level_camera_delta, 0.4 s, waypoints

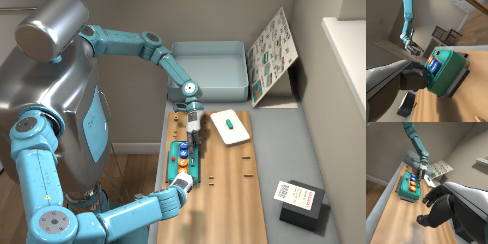R -50 937 681, 1 97 25, 46 -22 86, 33, tips 15 23 125, 24 71 125, 6 71 125. L 7 1009 939, 25 87 -44, 16 41 90, 0, tips 33 -78 95, 28 -110 121, 5 -40 64. Base. Camera 1067, -3 68 73, 100 5 0

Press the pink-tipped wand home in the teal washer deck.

R500500500500500500501t500500500i500500500m500500500 L501479499514500508500i499505502m500500500 B500500500
